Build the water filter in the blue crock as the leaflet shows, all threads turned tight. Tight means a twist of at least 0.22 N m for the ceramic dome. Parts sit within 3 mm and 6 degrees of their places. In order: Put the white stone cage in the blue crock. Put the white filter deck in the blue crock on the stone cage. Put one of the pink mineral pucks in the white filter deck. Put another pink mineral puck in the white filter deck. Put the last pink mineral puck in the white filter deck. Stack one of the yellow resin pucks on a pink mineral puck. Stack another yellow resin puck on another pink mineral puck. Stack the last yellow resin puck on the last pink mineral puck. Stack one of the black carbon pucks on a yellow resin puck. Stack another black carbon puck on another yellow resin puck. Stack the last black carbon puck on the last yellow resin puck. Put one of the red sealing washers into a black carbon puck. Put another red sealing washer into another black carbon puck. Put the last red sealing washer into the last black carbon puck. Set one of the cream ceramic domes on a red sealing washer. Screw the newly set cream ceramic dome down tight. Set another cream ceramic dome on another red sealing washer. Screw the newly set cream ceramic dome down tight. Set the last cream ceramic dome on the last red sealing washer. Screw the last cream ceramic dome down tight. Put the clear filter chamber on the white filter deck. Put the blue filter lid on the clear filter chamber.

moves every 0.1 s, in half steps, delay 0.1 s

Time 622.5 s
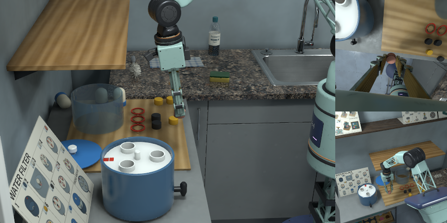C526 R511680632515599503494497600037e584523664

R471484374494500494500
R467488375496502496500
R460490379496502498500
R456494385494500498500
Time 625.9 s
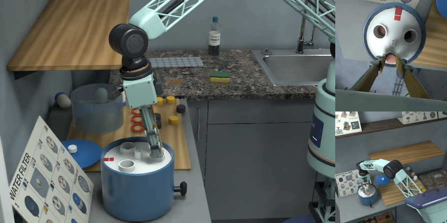C526 R493685576521598502494500600047e567554633

hold
hold
hold
R500484500
R502466504
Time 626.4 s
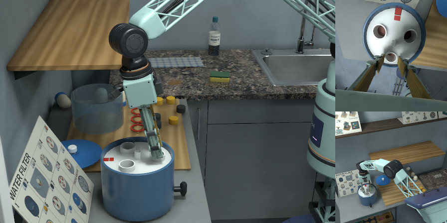C526 R493685577521598501494500600054e567554633

R512460523
R523466546
R535480575500500502500
R543492599500500502500
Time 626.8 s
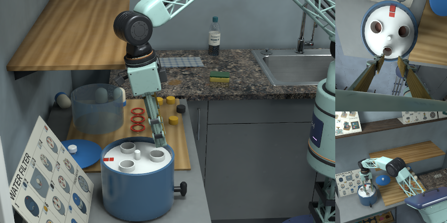C526 R497677583521598501494500600054e571547637

R542506615500500504500
R534514623502500504500
R525520626502500504500
R515524627502500506500
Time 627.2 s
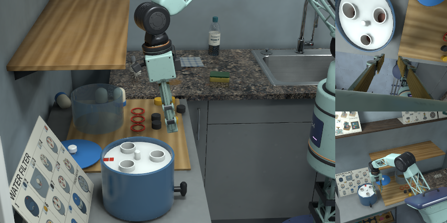C526 R505679606517599500494501600054e579532651

R509526629503500508500
R505528627503500508500
R503532627504498506500
R501532626504498506500
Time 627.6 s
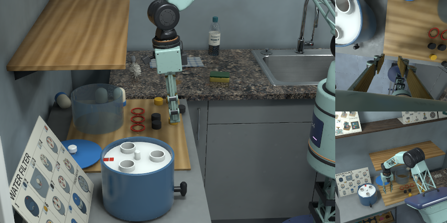C526 R507685633511599499495502600054e582524666

R499534626503500508500
R499536626503500508500
R501538626505500508500
R499538626505500508500
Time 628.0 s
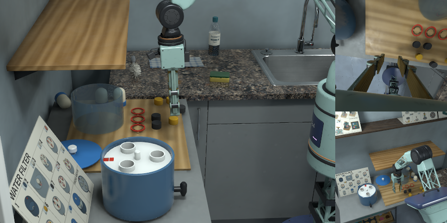C526 R508693665505600498494502600054e581521681

R500536622504500506500
R498538618504500504500
R499542604
R500544588
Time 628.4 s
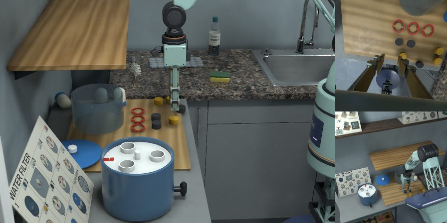C526 R508702691501600498494502600054e578522695

R498544564
R497544542
R496536522504500502500
R497526508
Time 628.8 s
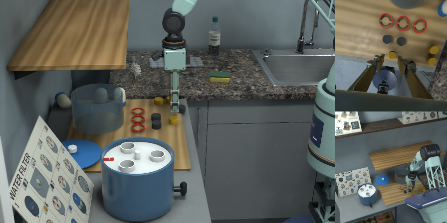C526 R508710703501600498494502600054e572527704

R500512500
hold
hold
hold
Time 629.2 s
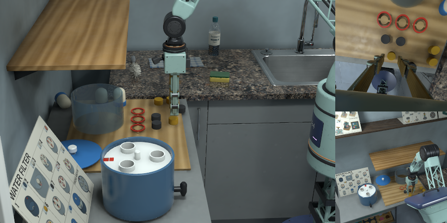C526 R508713704500600499494501600054e570528704

R498516502
R498530502
R498540502
R500536500
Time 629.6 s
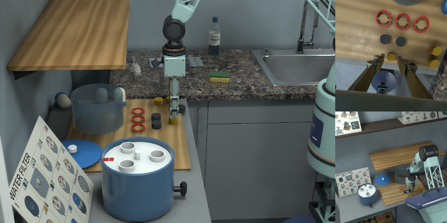C526 R507718704500600500494500600054e567531704

R500528500
R500520500
hold
hold
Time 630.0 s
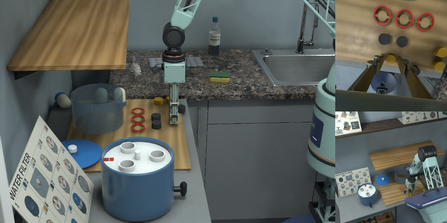C526 R507724704500600500494500600054e563535704

hold
R500500500500500500469
hold
hold
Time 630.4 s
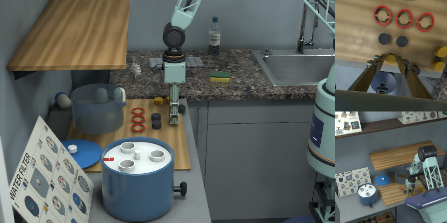C526 R507723704500600500494500600052e563535704

hold
hold
hold
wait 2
R500484498
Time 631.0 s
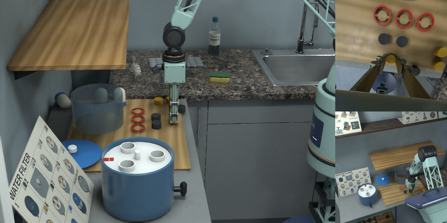C526 R507723704500600500494500600037e563535704

R498464494
R498446472
R496442448
R493442423
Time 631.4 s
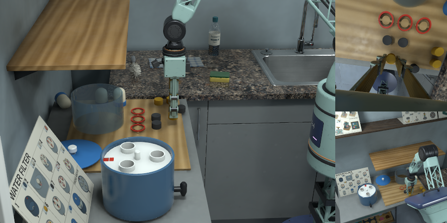C526 R507715700499600500494500600037e568530702

R492448407
R489454399
R491460399
R491462399
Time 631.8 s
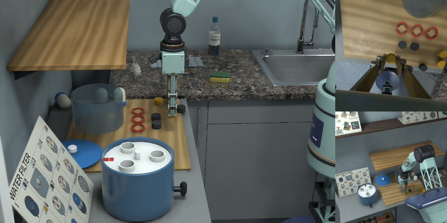C526 R505703680500600501494499600037e575525690

R491460397
R491460397
R491464397
R489466397
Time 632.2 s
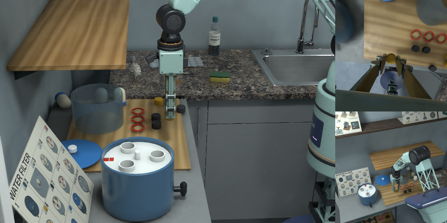C526 R504695657500600501494499600037e580523678

R489466397
R489466397
R487468397
R485468397
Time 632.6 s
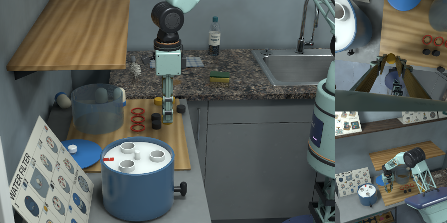C526 R501687635500600501494499600037e583523667

R483470397
R481472396
R479474396
R475476396
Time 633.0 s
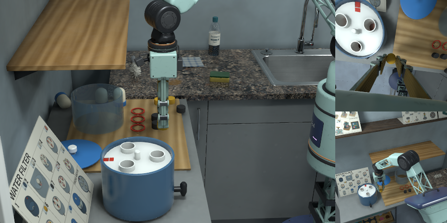C526 R498680612501600501494499600037e583526656

R469478396
R463482397
R457486401
R448490404
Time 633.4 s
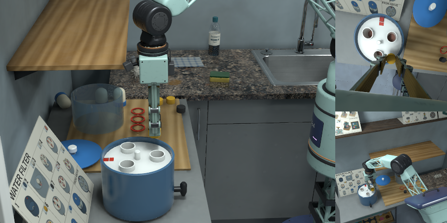C526 R492675592501600501494499600037e580534644

R442496408
R440504416
R443512426
R454522445
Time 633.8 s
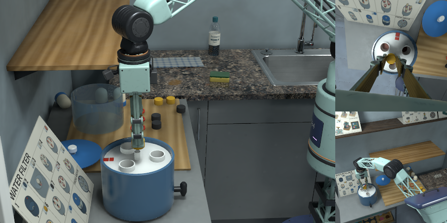C526 R480673571502600501494499600037e572549632

R464532463
R479532483
R492524495
R498514502
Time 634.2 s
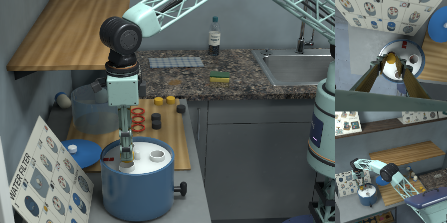C526 R473680562501600501494499600037e566562626

R498504502
hold
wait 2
R500502500
R500504500
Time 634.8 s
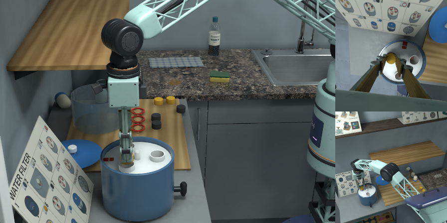C526 R473681562500600500494500600037e566561626

R500508500502500500500
R500510500
R500510500
R500508500
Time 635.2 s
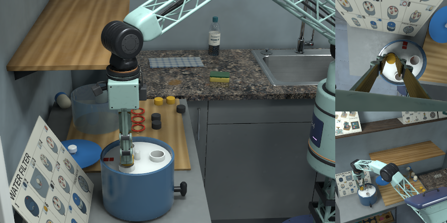C526 R473682562500600501494499600037e565562625

R500510500
R500510500
R500510500
R500508500
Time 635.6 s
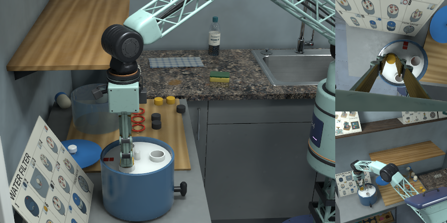C526 R473684562500600501494499600037e565563625

hold
hold
hold
R500500500500500500516
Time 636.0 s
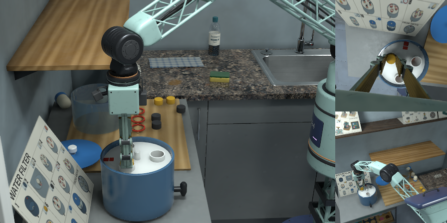C526 R473685562500600501494499600037e565563625

hold
hold
hold
hold
hold
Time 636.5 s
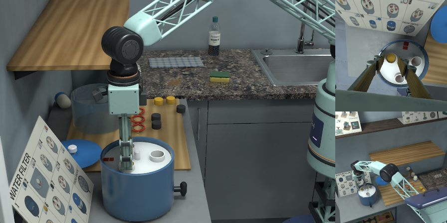C526 R473685562500600501494499600054e565563625

hold
hold
hold
R500484500
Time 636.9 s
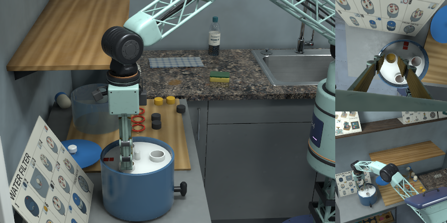C526 R473685562500600501494499600054e565563625

R502466504
R509446521
R515438543
R525440574
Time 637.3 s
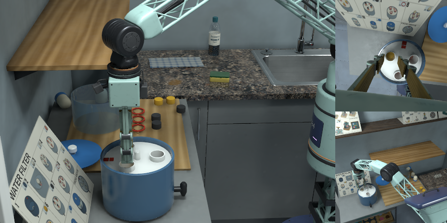C526 R473679564500600501494499600054e567559627

R533448597
R534460611
R534468617
R532480620
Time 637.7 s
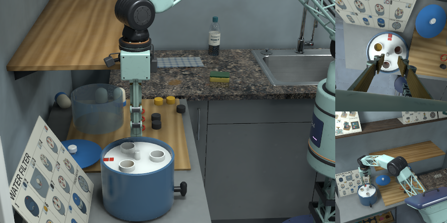C526 R480668584499600500494500600054e575540641

R530488622
R526496624
R521502626
R517510625
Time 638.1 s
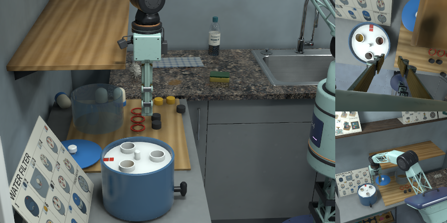C526 R486665610499600499494501600054e582527657

R515516625
R512520623
R510524623
R508530623
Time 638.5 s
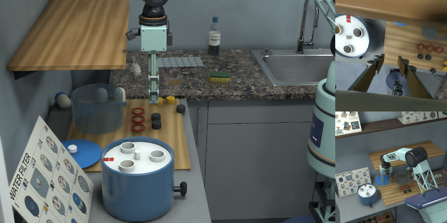C526 R490667634499600499494501600054e585520671

R506534623
R504536623
R502536620
R502538620
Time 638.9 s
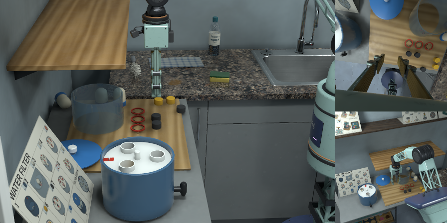C526 R491675665500600499494501600054e583519684

R502540620
R500540620
R500542618
R500544618
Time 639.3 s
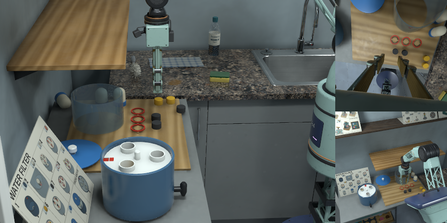C526 R492683691500600499494501600054e580520697

R498544618
R498544618
R498546618
R498546616
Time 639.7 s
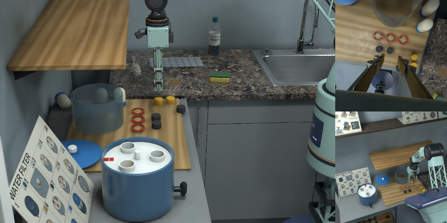C526 R492692714501600499494501600054e574525711

R499548608
R498548594
R497546578
R498544558
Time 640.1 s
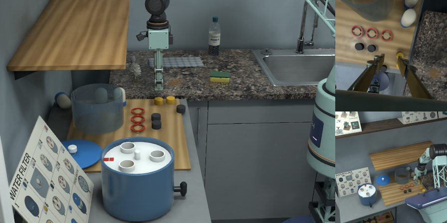C526 R491702738501600499494501600054e569531725

R499542540
R499534520
R500524506
R500514500
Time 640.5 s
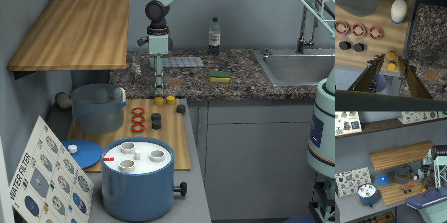C526 R491711749501600499494501600054e565537732

hold
hold
hold
R500514500
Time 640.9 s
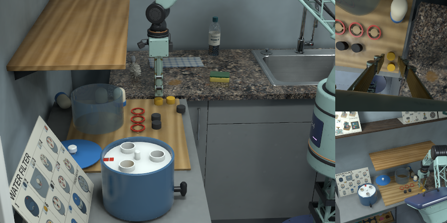C526 R491714750500600500494500600054e564538731

R500530500
R498540500
R500536500
R500528500
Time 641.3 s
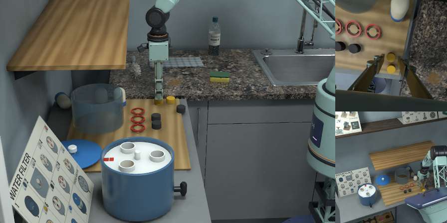C526 R491719750500600500494500600054e561541732

R500518500
R500508500
hold
hold
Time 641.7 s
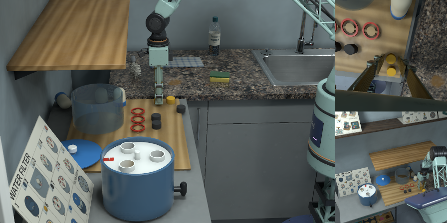C526 R491723750500600501494499600054e559544733

R500500500500500500469
hold
hold
hold
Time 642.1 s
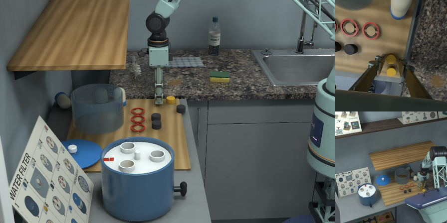C526 R491723750500600501494499600039e559544733

hold
hold
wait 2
R500482500
R500464494
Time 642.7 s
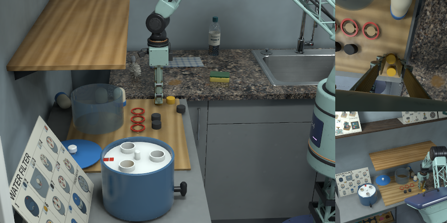C526 R491723750500600501494499600037e559544733

R502446470
R500440442
R502442418
R502448406
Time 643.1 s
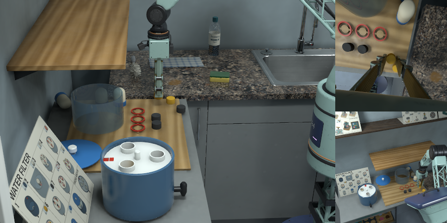C526 R491711741499600501494499600037e564536727

R501456400
R501458396
R501460396
R501460396
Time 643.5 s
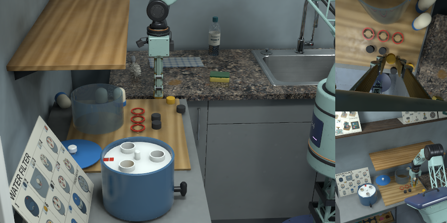C526 R492702722499600502494498600037e570529713

R499462396
R499462394
R499464394
R497462394
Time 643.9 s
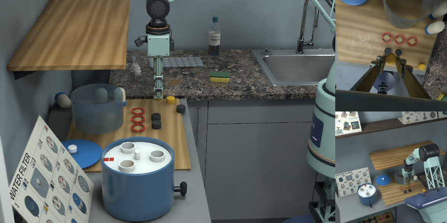C526 R492693696500600502494498600037e574524700

R499462394
R499464394
R499466394
R499466394
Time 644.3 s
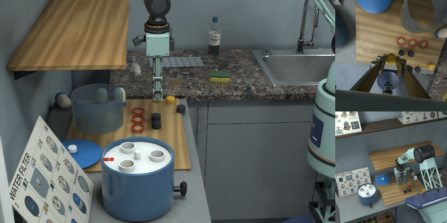C526 R492684673500600502494498600037e579522687

R499464394
R501464394
R501466394496500500500
R501468396
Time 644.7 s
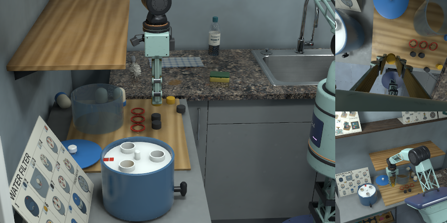C526 R492677652500600502494498600037e582521676

R499466396
R495468393
R493472393
R491476393
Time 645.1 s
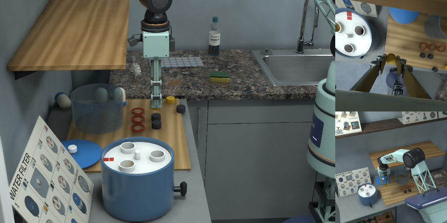C526 R492670629500600502494498600037e585522665

R483482393
R473488394
R457502401
R442516412
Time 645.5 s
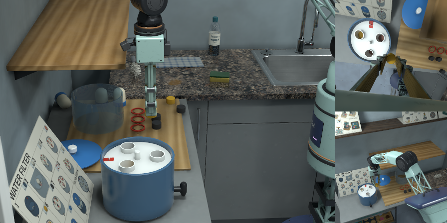C526 R489665606501600502494498600037e582528653

R432536433
R433550453
R448556474
R465552488
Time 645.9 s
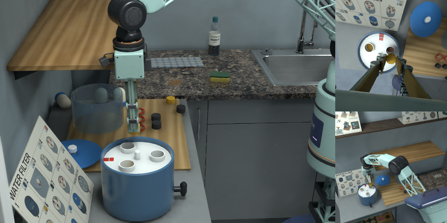C526 R474673589502600502494498600037e570544642

R482540497
R494528502
R500514504
hold
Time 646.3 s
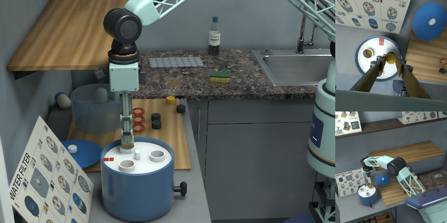C526 R471680588501600500494500600037e566550640

hold
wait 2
R500502500
R500504500
R500508500
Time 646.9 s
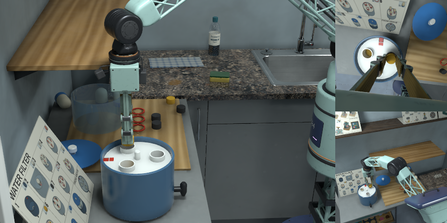C526 R471681588500600500494500600037e566550641

R500510500
R500510500
R500510500
R500510500
